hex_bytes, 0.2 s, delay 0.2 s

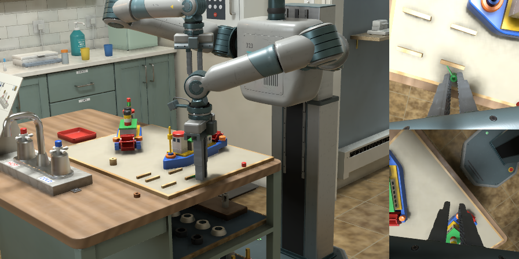R -10 399 1996, 0 100 0, 100 0 -8, 18. L 2 584 1602, 0 100 0, 35 0 94, 13. Base. Camera 611, -1 27 96, 100 3 0

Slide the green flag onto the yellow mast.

800800800800800800DB68588326D67FD7FE996EAB800800800
